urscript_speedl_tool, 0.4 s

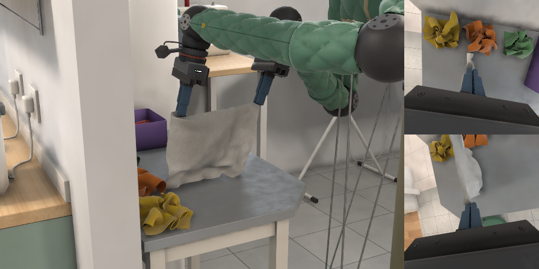R 142 358 1454, -33 90 -30, -42 14 90, 2. L -56 357 1357, -22 97 -8, -35 0 94, 2. Base. Camera 560, 0 30 96, 100 2 0

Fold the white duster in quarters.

speedl(in_tool([-0.063, -0.113, 0.117, -0.10, -0.11, -0.06]), a=5) # right
rq_move(254) # right
speedl(in_tool([-0.041, -0.128, 0.109, 0.01, -0.08, -0.07]), a=5) # left
rq_move(255) # left
set_base([0.000, 0.000, 0.000])
